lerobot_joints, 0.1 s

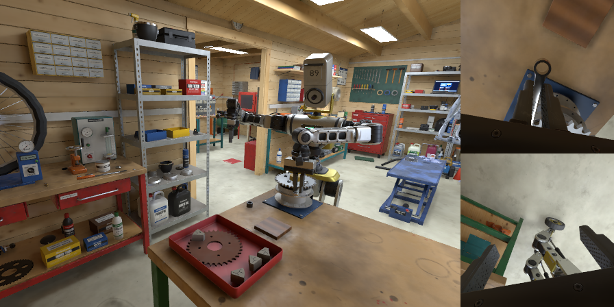R joints 97 107 -72 125 -77 111 80, 239 -434 213, 0 0 -100, -86 -51 0, 110. L joints 98 17 -98 66 -84 88 -129, 550 97 131, 3 4 -100, 4 -100 -4, 12. Torso joints 419. Base. Camera 1425 362 500, -80 -54 -26, -56 82 3
{"right_j1.pos": 97.4, "right_j2.pos": 106.7, "right_j3.pos": -71.9, "right_j4.pos": 125.3, "right_j5.pos": -76.7, "right_j6.pos": 111.4, "right_j7.pos": 80.0, "right_grip.pos": 100, "left_j1.pos": 97.7, "left_j2.pos": 16.7, "left_j3.pos": -98.2, "left_j4.pos": 65.8, "left_j5.pos": -83.7, "left_j6.pos": 88.4, "left_j7.pos": -129.3, "left_grip.pos": 11, "t1.pos": 418.7, "forward.pos": 0.0, "left.pos": 0.0, "turn_left.pos": 0.0}

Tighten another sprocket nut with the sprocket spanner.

{"right_j1.pos": 97.3, "right_j2.pos": 106.9, "right_j3.pos": -72.3, "right_j4.pos": 124.8, "right_j5.pos": -76.9, "right_j6.pos": 111.1, "right_j7.pos": 79.3, "right_grip.pos": 100, "left_j1.pos": 97.4, "left_j2.pos": 15.6, "left_j3.pos": -97.4, "left_j4.pos": 65.9, "left_j5.pos": -83.2, "left_j6.pos": 86.8, "left_j7.pos": -129.7, "left_grip.pos": 0, "t1.pos": 418.7, "forward.pos": -0.1, "left.pos": -0.1, "turn_left.pos": 0.0}
